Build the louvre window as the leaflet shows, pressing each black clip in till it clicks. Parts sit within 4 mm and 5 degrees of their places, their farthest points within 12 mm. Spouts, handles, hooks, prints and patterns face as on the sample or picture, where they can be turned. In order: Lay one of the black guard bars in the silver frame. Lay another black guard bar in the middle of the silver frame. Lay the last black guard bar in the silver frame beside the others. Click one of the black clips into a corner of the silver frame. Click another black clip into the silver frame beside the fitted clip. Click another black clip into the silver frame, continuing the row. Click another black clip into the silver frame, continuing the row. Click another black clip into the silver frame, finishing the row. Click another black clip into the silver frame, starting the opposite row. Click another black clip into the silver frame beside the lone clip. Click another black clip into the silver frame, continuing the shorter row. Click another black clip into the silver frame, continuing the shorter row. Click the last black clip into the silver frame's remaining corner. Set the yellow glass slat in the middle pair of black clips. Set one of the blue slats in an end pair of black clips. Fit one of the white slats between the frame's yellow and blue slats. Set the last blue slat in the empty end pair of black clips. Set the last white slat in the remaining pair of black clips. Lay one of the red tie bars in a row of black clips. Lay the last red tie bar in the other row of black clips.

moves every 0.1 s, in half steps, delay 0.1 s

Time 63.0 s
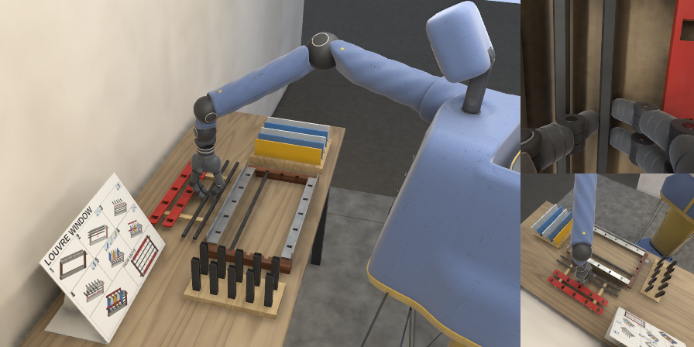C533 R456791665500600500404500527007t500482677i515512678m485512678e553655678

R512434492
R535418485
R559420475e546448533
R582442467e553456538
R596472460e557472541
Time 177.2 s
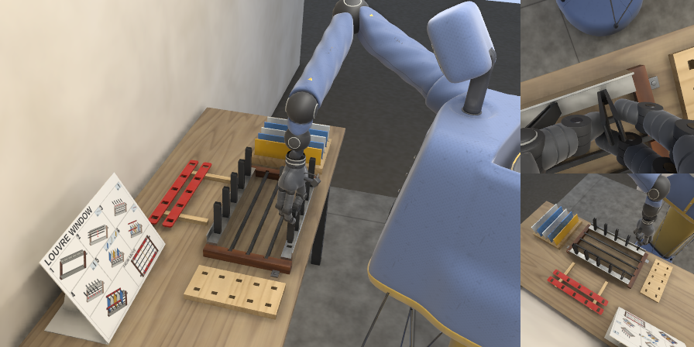C533 R529757593499600491440493420000t500488674i515515678m485499675e573628688

hold
hold
hold
R500498496
Ri500470485m500488494
hold
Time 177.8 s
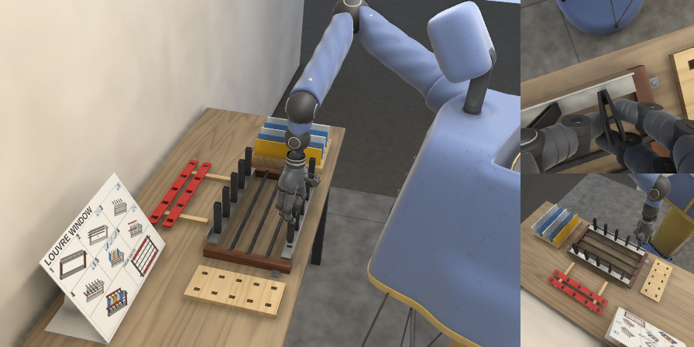C533 R529757593499600492440493420000t500488674i515515677m485499675e573628688

hold
R499508498498502501500
R497520499496504500500
R497522499
R499518498
R500514496
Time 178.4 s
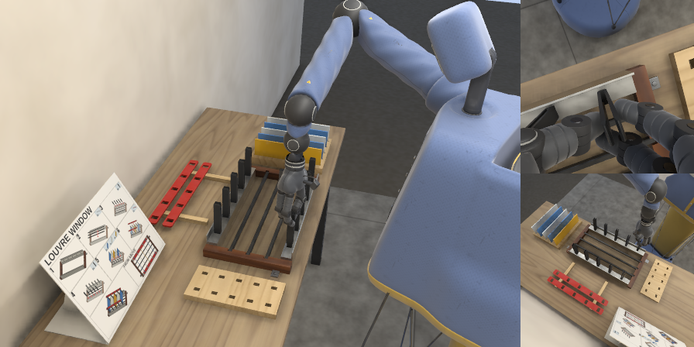C533 R528761593500599489439491421000t500488674i515515677m485499675e573632690

R500516496
R501520497i500470484m500489495
R501524497
R501524497
R502532499i500475489m500483490
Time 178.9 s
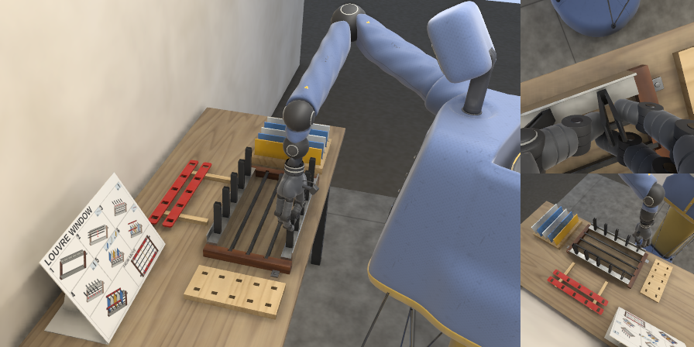C533 R528764593499599489439491421000t500488674i515515677m485499675e572635690

R501532497
R498528496
R498514496e497504499
R500502496
R500500496
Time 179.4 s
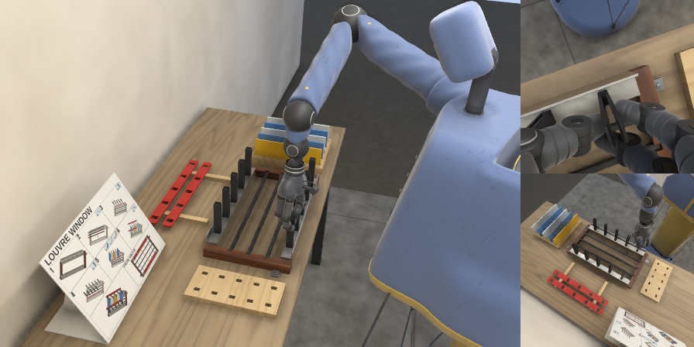C533 R528765593500599489439491421000t500489673i515515677m485498674e573636690

hold
hold
Rt500514494i500487496m500492496
R498500496t500500499i500499500m500499500
R498498496t500499500i500501500m500501500
R500498496t500498500i500503500m500503500
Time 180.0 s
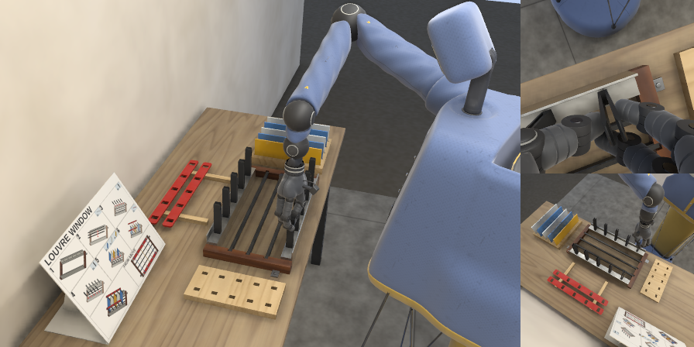C533 R528765593500599489439491421000t500487674i515516677m485498675e573635690

Rt500497500i500503500m500504500
R500492496t500491501i500508500m500515501
R502474495t500489501i500510500m500524502
R503450496t500492501i500506500m500529502
R500422500t500496501i500501500m500515502e529446503
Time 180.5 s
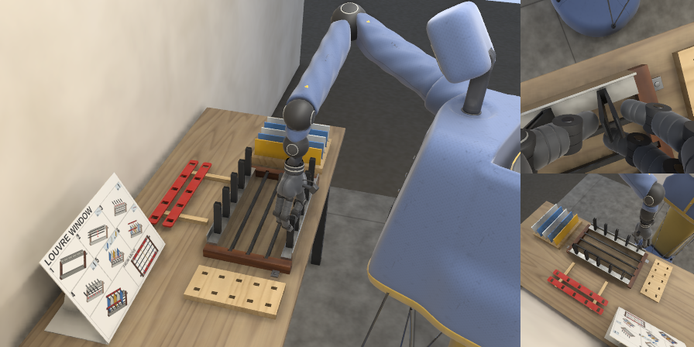C533 R528763593499599489439491421017t500478675i515524678m485512676e573634690

R499404507m500504501e541430506
R501406533t500499501m500498501e564436519
R502422562e584454534
R502450589501494497500e591474542
R502476602502490499500e585490540
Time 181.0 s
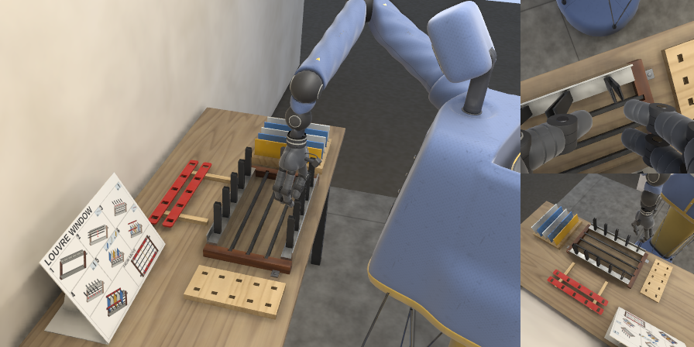C533 R528742600499599490439491421029t500474676i515525678m485525678e586618693

R501496609504488500500
R501506607504488500500
R502514606504488500500
R502516606504490500500e560514526
R503520608504492500500e556512521
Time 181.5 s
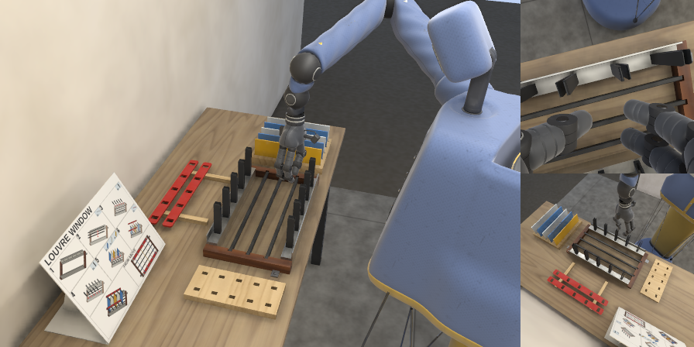C533 R529740628500600491448492415029t500474676i515525678m485525678e606619702

R502518606504492500500
R502518606504492500500
R502518606504490500500
R501518607505490502500e541514515
R502518606505492502500e538512512
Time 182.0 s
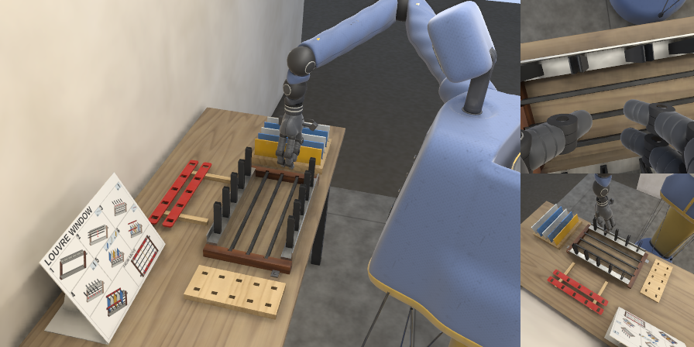C533 R530746657501600493455494411029t500474676i515525678m485525678e621623708

R502516606504492500500e532514511
R502518606504490500500e528518511
R501518607505490502500e524514508
R502518606505492502500e520514508
R502518606504490500500e514512506
